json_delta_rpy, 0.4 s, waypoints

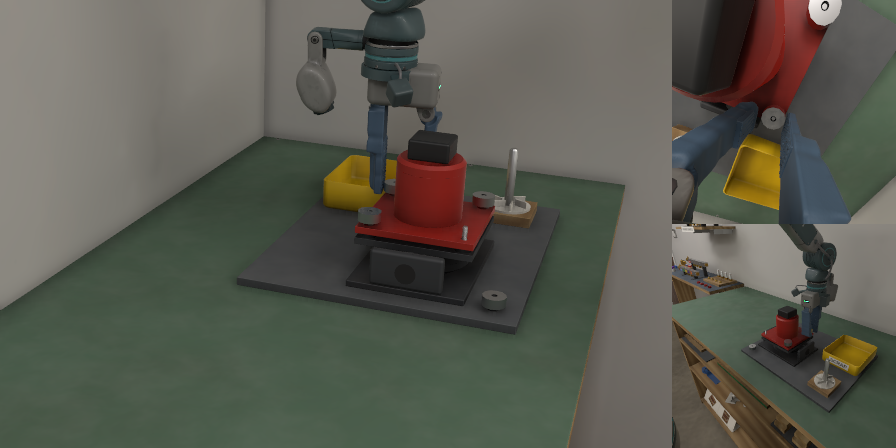R 668 66 86, 0 0 -100, 91 42 0, 34. Camera 40 1086 488, 53 -77 -36, -82 -58 4

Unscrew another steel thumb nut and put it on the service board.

{"arm": {"position": {"x": 0.4, "y": -1.3, "z": -0.5}, "rotation": {"roll": 0.2, "pitch": -0.4, "yaw": -4.7}}}
